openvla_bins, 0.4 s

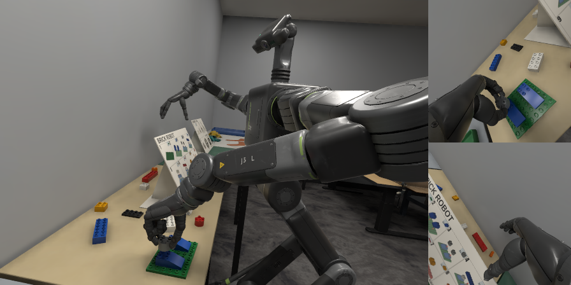R -192 -124 1056, -9 98 16, -95 -4 -32, 96, tips 15 -12 123, 21 106 124, 4 106 125, -13 107 122, -28 104 102. L -117 235 515, -10 98 17, 93 15 -34, 23, tips 15 -27 124, 25 -66 125, 7 -66 125, -10 -41 57, -22 -41 52. Base. Camera 390, 10 -98 -16

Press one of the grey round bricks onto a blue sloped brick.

128 128 128 128 128 128 255 128 128 128 128 128 128 128 128 128 128 128 128 128 128 128 128 129 128 128 128 128 24 128 128 128 128 128 128 128 128 128 128 127 127 128 128 128 128 128 128
